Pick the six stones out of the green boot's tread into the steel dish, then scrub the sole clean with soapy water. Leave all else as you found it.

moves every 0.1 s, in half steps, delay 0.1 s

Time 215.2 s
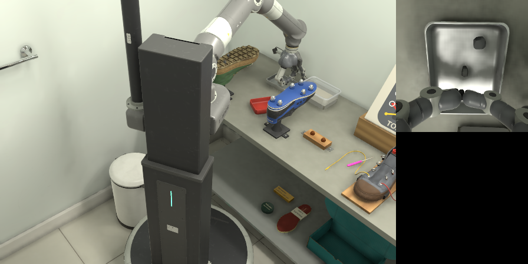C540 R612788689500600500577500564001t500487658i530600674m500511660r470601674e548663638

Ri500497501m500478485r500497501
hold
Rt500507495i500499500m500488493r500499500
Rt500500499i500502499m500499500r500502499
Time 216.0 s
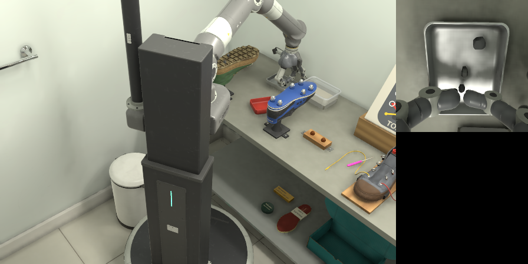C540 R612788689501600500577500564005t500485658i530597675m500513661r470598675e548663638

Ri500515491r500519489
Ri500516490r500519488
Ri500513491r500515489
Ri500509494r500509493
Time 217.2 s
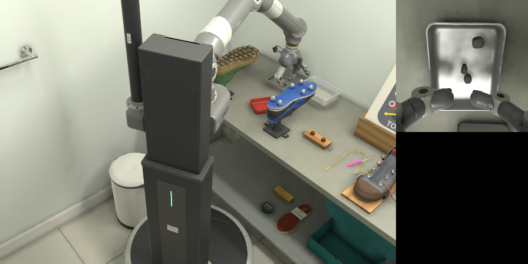C540 R612785689501600500577499564020t500477658i530621660m500521661r470624657e548661638

R473428495i500505496e467442493
R452416488e451422489
R432410486i500502498e441412484
R416412484
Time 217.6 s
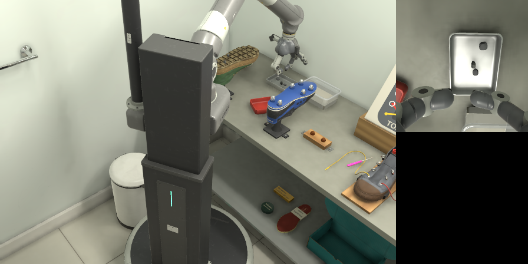C540 R604768687501600501577499564020t500477658i530625657m500521661r470624657e541647636

R404420484
R399426484
R394434485
R388442492
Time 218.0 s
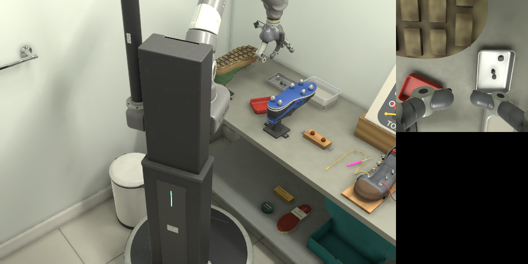C540 R583750684501600501577498564020t500477658i530624657m500521661r470624657e525627629

R383454498
R378468502
R381482506
R393494508
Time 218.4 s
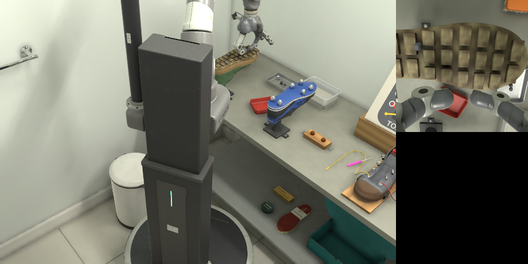C540 R557741683501600501577498564020t500477658i530624657m500521661r470624657e509615620

R414506508
R438520505
R464526503
R486524501
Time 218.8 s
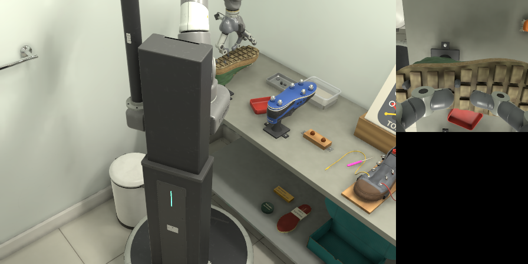C540 R540744684501600500577499564020t500477658i530624657m500521661r470624657e500613617

R496522500
R498520499
R500514500e498508508
Re497504505
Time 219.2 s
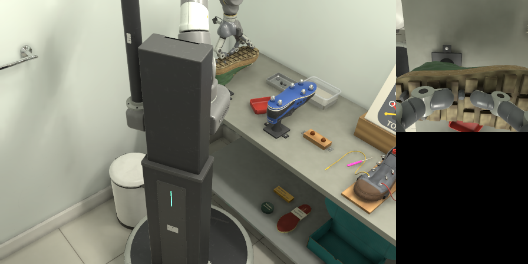C540 R538748684501600500577500564020t500477658i530624657m500521660r470624657e500615620

hold
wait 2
Rt500505500m500495500
hold
Rm500495500
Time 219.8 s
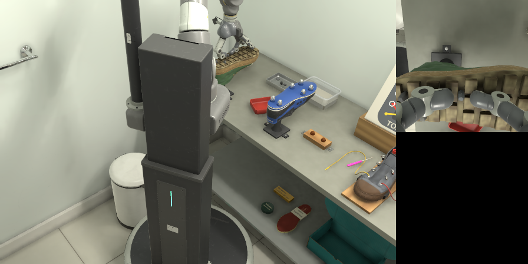C540 R539748684501600500577500564019t500478658i530624657m500520660r470624657e499615620

Rt500504500m500495500
Rm500495500
Rt500503500m500495500
Rt500504500m500495500
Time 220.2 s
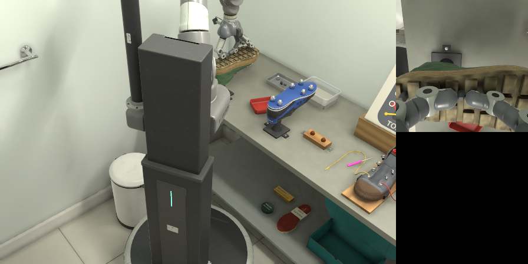C540 R539748684500600500577500564008t500482658i530624657m500514660r470624657e499615620

Rt500504500m500500501
Rt500501499m500497498
Rt500506496i500495504m500488493r500495505
Rt500510493i500493506m500481488r500493506
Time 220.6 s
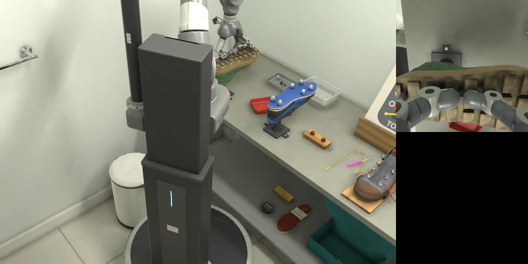C540 R539748684501600500577500564004t500485658i530624657m500512660r470624657e499615620

Rt500512492i500493506m500480487r500493506
R500498500t500513493i500492506m500480488r500492506
R498494499i500492506r500492506
R498490499i500492506m500479487r500492506
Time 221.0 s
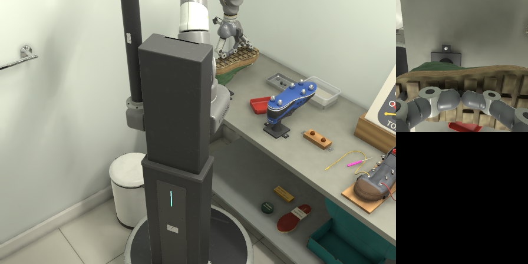C540 R539748684501600500577499564001t500485657i530616664m500510659r470617663e499615620

R500488500i500492505r500492505
R503482499t500512492i500492505r500492505
R507472499i500492505r500492505
R520468497i500492505r500492505
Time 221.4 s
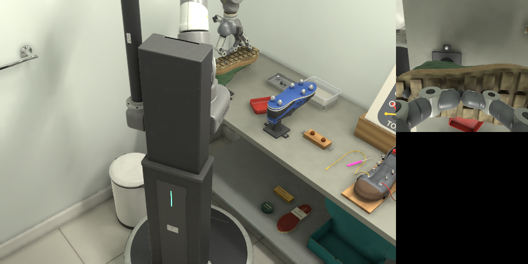C540 R539746684501600500577499564001t500486658i530607670m500510660r470608669e499614619

R540470494i500493504r500492505
R564480492
R589490492
R605506491
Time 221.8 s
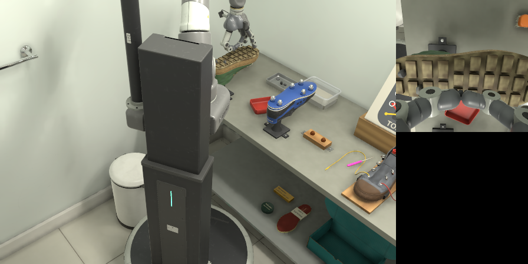C540 R547739683501600500577499564001t500486658i530599675m500510660r470600675e503612617

R617520495i500498500r500500499
R614536503
R607552513i500498501r500499500
R597568523i500498501r500496501e564572551
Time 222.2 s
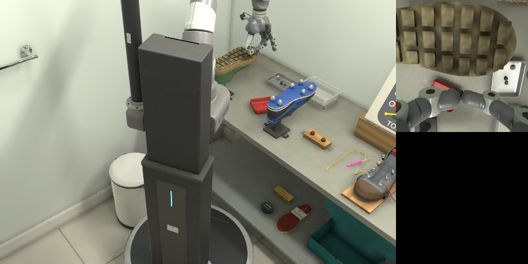C540 R572743683500600500577500564001t500486658i530597675m500510660r470598675e516619623

R590578531e564584551
R581586535503500499500e564590546
R574592536
R561594534
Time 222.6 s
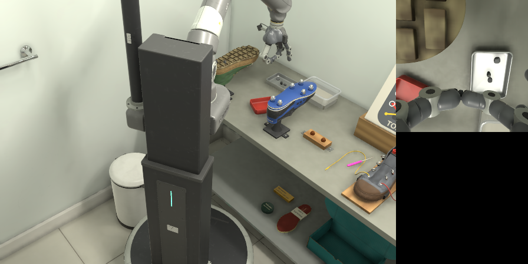C540 R592760689499600499577501564001t500486658i530595676m500510660r470594676e531638634

R544592524
R525580516
R512562511
R504546505
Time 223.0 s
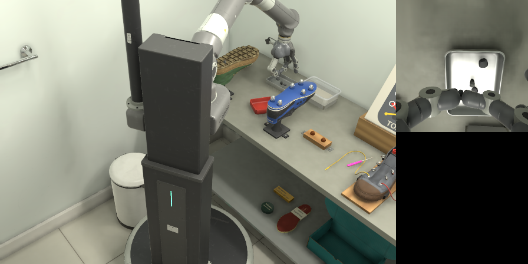C540 R603782695499600499577501564001t500486658i530595676m500510660r470594676e542659640

R499534502
R497522501
hold
hold
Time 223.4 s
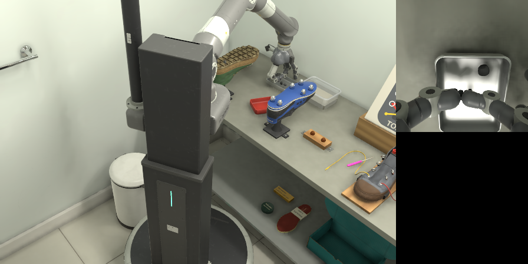C540 R604788695500600500577500564001t500486658i530595676m500510660r470594676e543662641

hold
R500500500
Rt500510494m500484490
Rt500503498m500494497
Rt500499500m500501500
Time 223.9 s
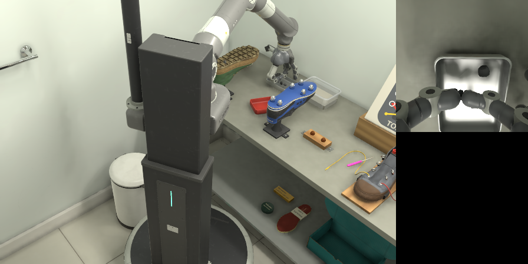C540 R603788695500600500577500564001t500485658i530595676m500510660r470594676e543662641

Rt500498500m500502500
Rt500496500m500503500
Rt500495500m500504500
Rt500493500i500514492m500509500r500514493
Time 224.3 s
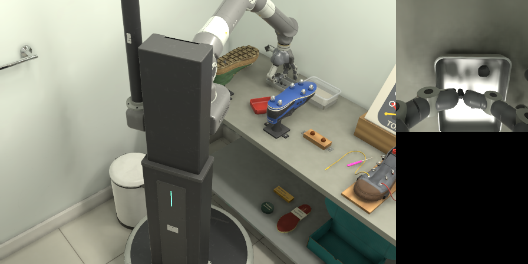C540 R603788695500600500577500564006t500483658i530595676m500512660r470594676e543662641

Rt500495500i500520489r500517491
Ri500522486r500521488
Ri500516488m500502500r500515490
Ri500510492r500512491
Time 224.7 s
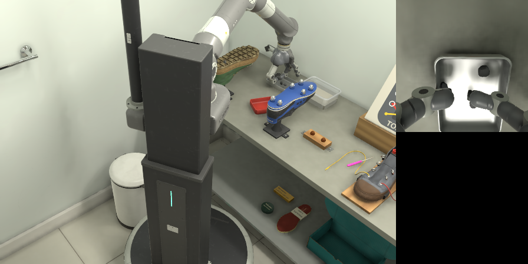C540 R603788695500600500577500564020t500477658i530616664m500520660r470613666e543662641

Ri500506495r500508493
R500496500i500504497r500506495
R500484500
R498470499
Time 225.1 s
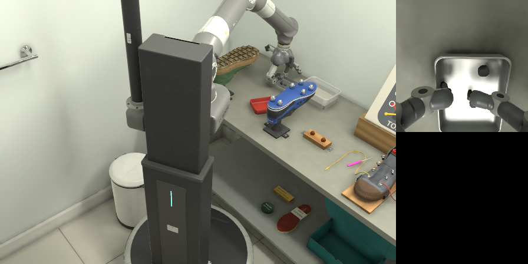C540 R603788695500600500577500564020t500477658i530625657m500521660r470624657e543662641

R493452496
R486436492
R468422483
R447416471
